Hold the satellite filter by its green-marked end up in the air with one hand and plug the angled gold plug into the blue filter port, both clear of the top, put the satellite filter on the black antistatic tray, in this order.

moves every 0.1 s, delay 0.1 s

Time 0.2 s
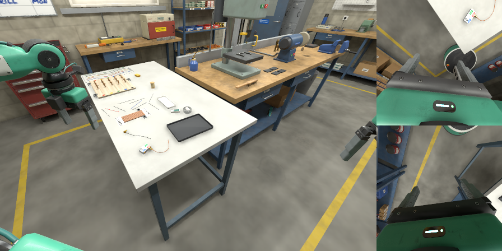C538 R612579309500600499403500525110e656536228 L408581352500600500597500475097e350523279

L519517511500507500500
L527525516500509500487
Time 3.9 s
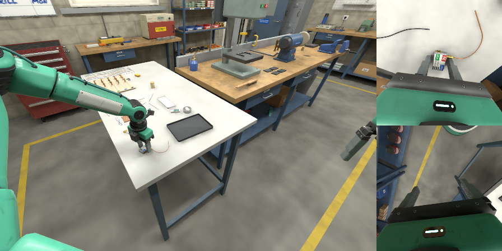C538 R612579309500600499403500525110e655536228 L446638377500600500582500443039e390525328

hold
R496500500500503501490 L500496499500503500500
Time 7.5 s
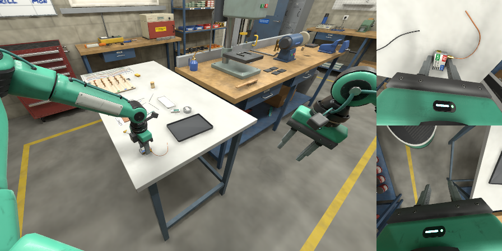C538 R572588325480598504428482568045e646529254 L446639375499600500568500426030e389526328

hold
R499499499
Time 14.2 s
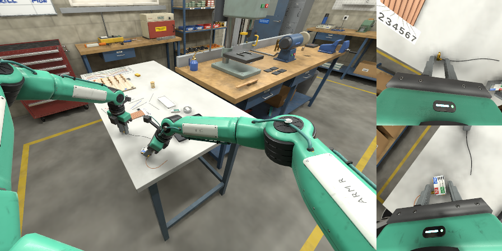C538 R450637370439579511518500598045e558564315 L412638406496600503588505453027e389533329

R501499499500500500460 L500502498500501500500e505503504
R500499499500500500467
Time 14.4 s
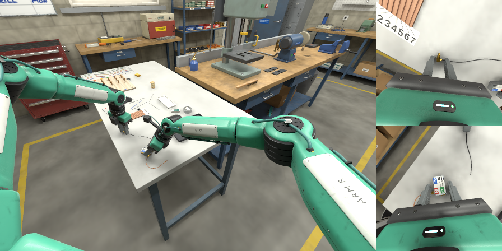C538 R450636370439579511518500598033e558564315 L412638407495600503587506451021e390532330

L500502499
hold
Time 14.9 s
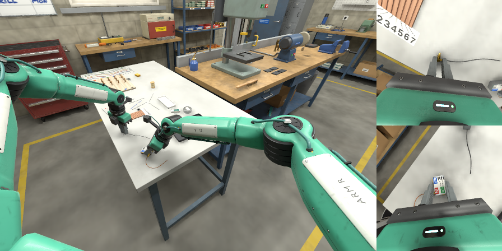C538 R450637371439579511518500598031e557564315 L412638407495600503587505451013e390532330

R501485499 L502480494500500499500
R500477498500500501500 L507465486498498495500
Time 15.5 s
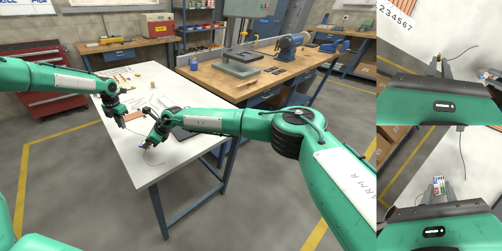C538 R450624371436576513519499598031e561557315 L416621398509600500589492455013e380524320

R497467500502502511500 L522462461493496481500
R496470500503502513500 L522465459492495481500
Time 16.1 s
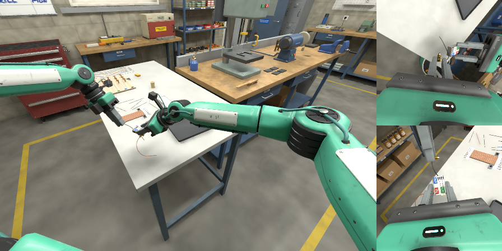C538 R448605372419556520524499597031e572558314 L430598373549586489581450469013e359529299

R499493500501501508500 L524482471491496482500
R499496499501501504500 L521489483493497486500
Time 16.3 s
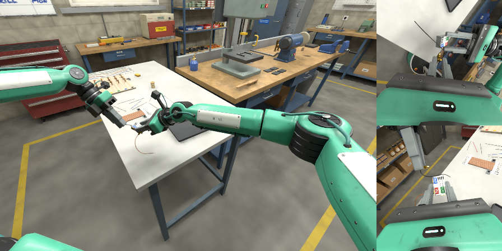C538 R447602372415548521525500597031e574562314 L436593365561578485574437476013e355533295

L516496493495498490500
R501498499 L509500498
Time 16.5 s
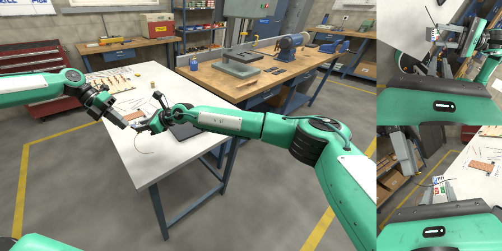C538 R447602372414545522525500597031e574564314 L441591361570569482567428481013e353537293

hold
hold
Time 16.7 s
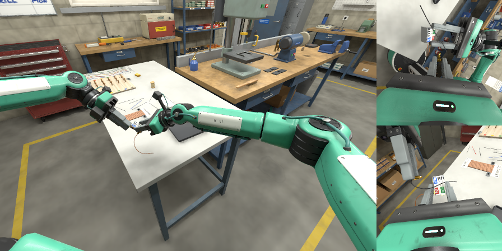C538 R447602372414545523525500597031e574563314 L443591361573566481564425484013e353537294

hold
hold
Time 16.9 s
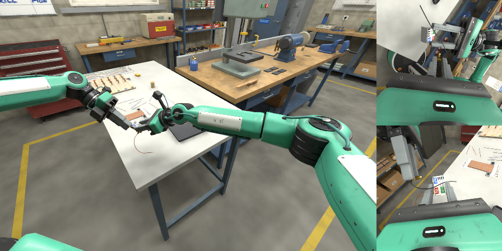C538 R447602372414545523525500597031e574563314 L443591361573566481564425484013e353537294

hold
hold
L499505500
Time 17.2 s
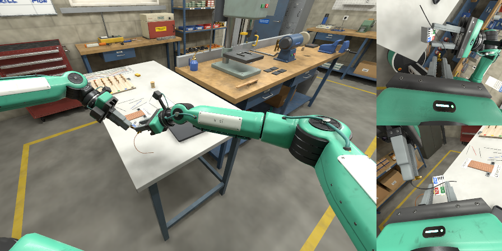C538 R447602372414545523525500597031e574563314 L443591361573566481564425483013e353537294

L497511502499500500500
L496516505
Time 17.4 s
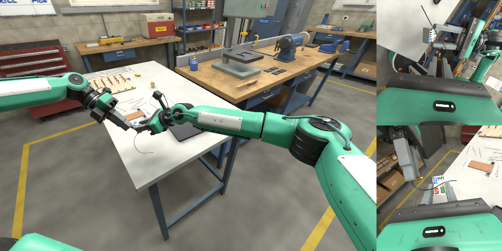C538 R447601372414545523525500597031e574563314 L442593361573566481564425484013e353537294

L495517506499499500500
L497513505
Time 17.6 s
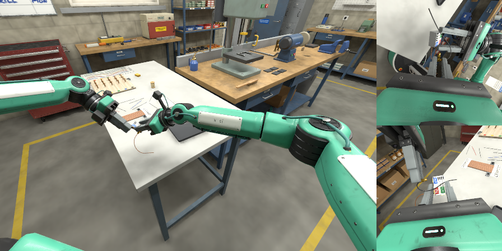C538 R447602372414545523525500597031e574563314 L441597363573566480564425484013e354538295

L498507503
hold
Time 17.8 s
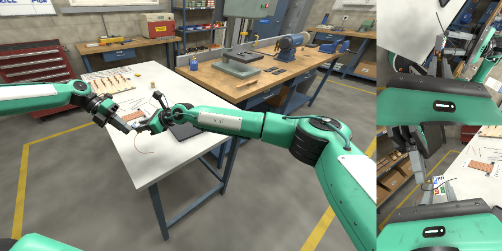C538 R447602372414545523525500597031e574563314 L440600364573565481564424485013e355538296

hold
L501499499
hold
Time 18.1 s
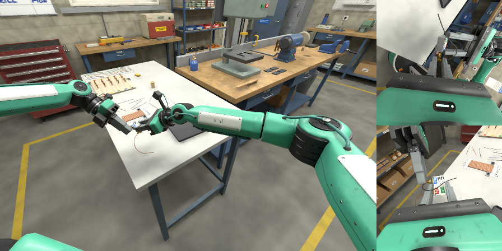C538 R447602372414545523525500597031e574563314 L440600364573566481564424485013e355538297

hold
L500499499
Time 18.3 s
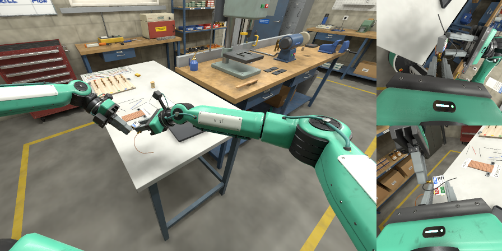C538 R447602372414545523525500597031e574563314 L440600365573566481564425485013e355538297

L500499500
L500499501
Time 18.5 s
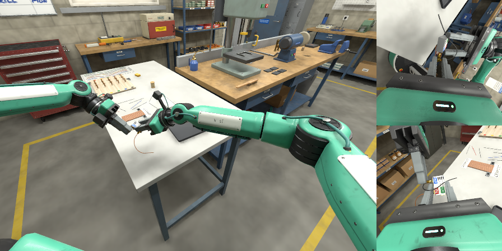C538 R447602372414545523525500597031e574563314 L440600365573566481564425485013e355538297

L501499501
L502499502
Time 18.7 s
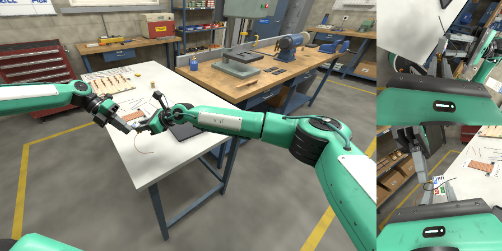C538 R447602372414545523525500597031e574563314 L440600365573566481564425485013e355538297

L502499504
L502498505500499500500
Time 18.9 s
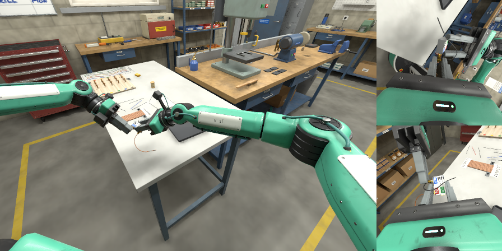C538 R447602373414545523526500597031e574563314 L440600366573565480564424485013e356538298

L502499506
L502499507
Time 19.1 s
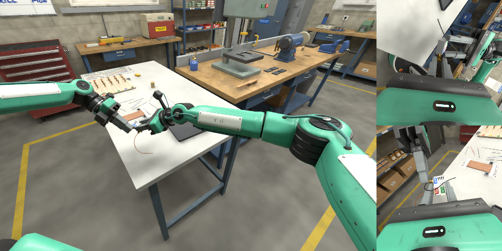C538 R447601373414545524527500596031e574563314 L441600367573565480564424486013e356537299

L502499507
L502499505
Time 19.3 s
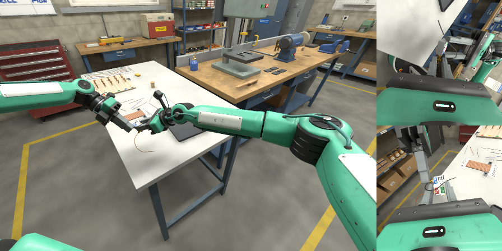C538 R447602374414545525527499596031e574562314 L441600368573565480564424486013e357537300

hold
L500498498
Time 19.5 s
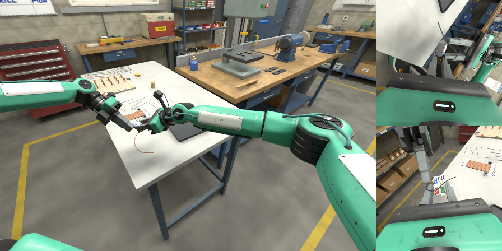C538 R447602374414545525527500596031e574562314 L441600369573565480564424486013e358536301

L499498494
L499499493
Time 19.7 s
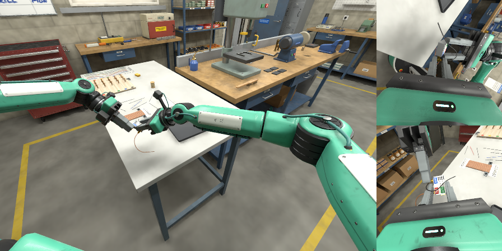C538 R447601373414545524527500596031e574562314 L441600368573565480564424486013e358536301

L499499493
hold
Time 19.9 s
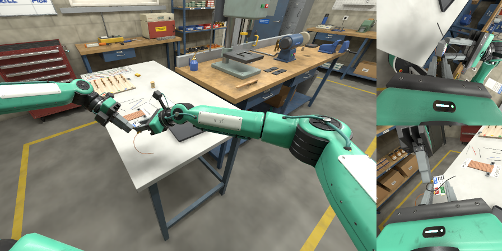C538 R447601372414545523525500597031e575563314 L440600367573566481564424486013e356537299

hold
hold
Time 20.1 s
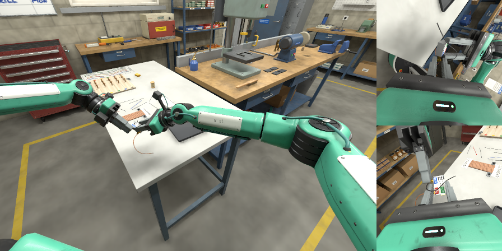C538 R447601372414545522525500597031e574564314 L440600367573566482564424486013e356537299

L501499497500501500514
hold
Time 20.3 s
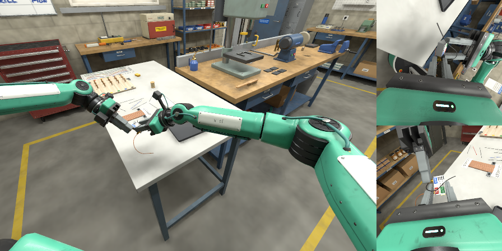C538 R447602372414545522525500597031e574564314 L440600367573565481564424486015e356537298

hold
hold
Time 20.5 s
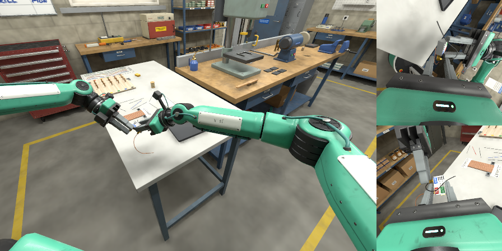C538 R447602372414545523525500597031e574563314 L440600367573565481564424485027e356537299

L496495497
L490490496
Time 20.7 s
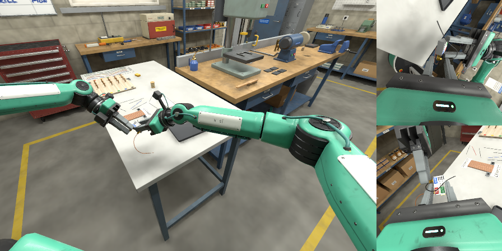C538 R447602372414545523525500597031e574563314 L440600366573565481564424485027e356537299

L483483494
L476477492
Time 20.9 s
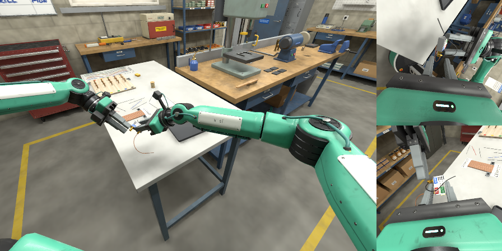C538 R447602372414545523525500597031e574563314 L437598366573565481564424485027e354538297

R504500500499502498500 L477476492
R510502504497505495500 L483479494
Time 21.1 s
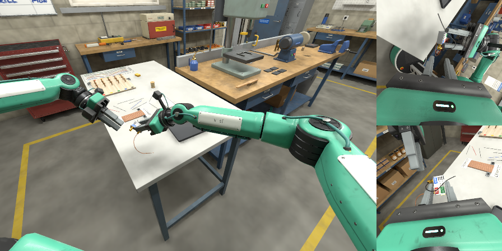C538 R447602372414546523526500597031e574563314 L431593364573565481564424485027e352540292

R521506512495508492500 L491485496
R534512522493511489500
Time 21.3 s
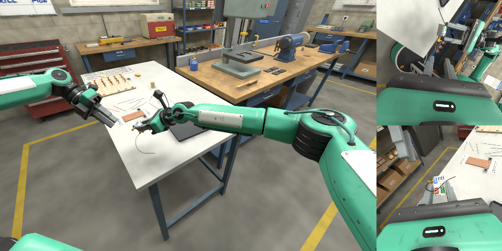C538 R450603374417550525530502595031e575559314 L428589364573565481564424485027e350541289

R543516529493514488500e499471498
R546518532493515488500e497476498
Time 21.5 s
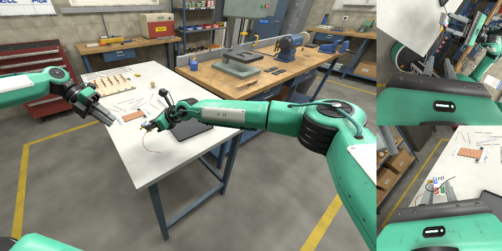C538 R458606380425559529539504592031e575553314 L428588363573565481564424485027e350542289

R546520533494514489500
R546523533496514489500
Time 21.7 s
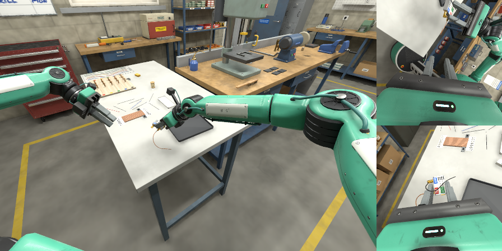C538 R468611387434567534549505587031e575547313 L428588363573565481564424485027e349542289

R545525534497514490500
R542527535498513492500
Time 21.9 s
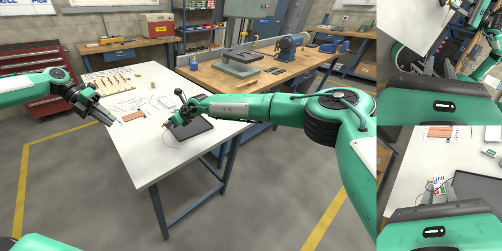C538 R478617395443573538559503581031e574546313 L428588363573565481564424485027e349542289

R536529534498510494500
R529529531499507496500
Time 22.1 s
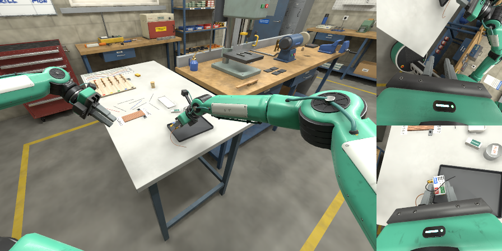C538 R487623403451576542566501575031e573548314 L428588363573565481564424485027e349542289

R520526523500504497500
R511521515
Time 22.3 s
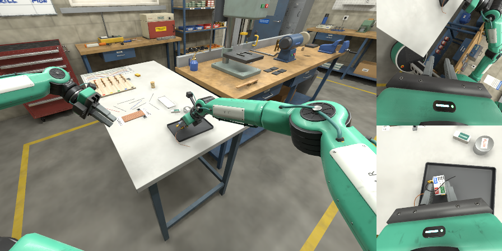C538 R493630410455578543569500572031e570554314 L428588363573565481564424485027e349542289

R505513509
R502507504
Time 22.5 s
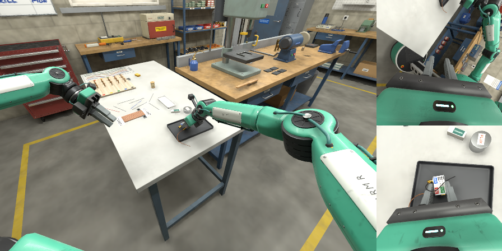C538 R494634413456579543570500572031e568560314 L428588363573565481564424485027e349542288

R501503501
R500500499
